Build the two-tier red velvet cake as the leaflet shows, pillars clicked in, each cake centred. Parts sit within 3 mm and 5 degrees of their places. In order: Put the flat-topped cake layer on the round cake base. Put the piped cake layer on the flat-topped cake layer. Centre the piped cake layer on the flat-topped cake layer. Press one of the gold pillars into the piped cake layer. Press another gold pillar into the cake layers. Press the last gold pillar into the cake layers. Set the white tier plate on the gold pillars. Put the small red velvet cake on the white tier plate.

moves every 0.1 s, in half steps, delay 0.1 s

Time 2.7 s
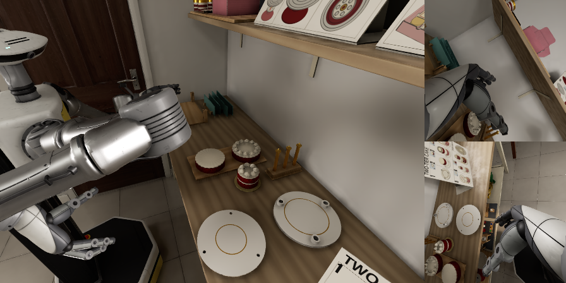C535 R430602321545552572518574435104t509490633i525612635m507613635r489613631e475548333 L447590476590484459458499409104t509510633i525388635m506387635r489387631e346654520

R484460490493536552500e537566563
R488460494489540552500e535578561
R490460498485544550500
R494460502481548550500
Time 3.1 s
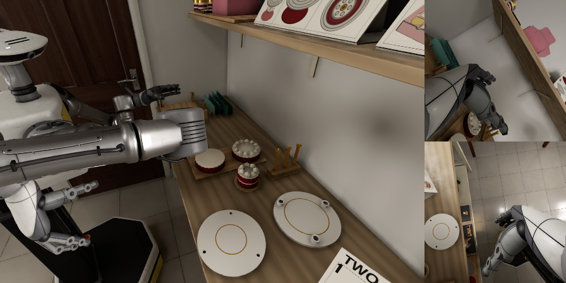C535 R428595318540574554470567432104t509490633i525612635m507613635r489613631e483564345 L447590477590484459458499409104t509510633i525388635m506387635r489387631e346654520

R498462508477552549500
R504466516469554549500
R508468522463554547500e505628550
R511472526457554545500e495634542
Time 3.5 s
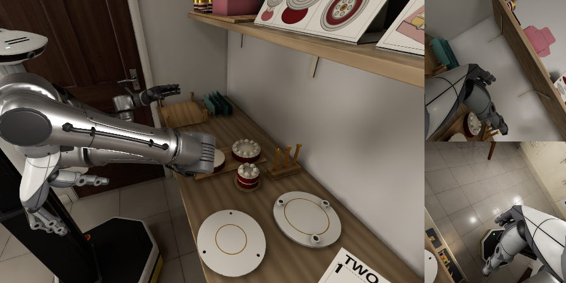C535 R428588320524594522426533442104t509490633i525612635m507613635r489613631e486589355 L447590476590484459458499409104t509510633i525388635m506387635r489387631e346654520

R513472530449554543500e483636528
R519466536439550541500e472640513
R531454541429540544500e462628493
R545438551425526546500e461604467
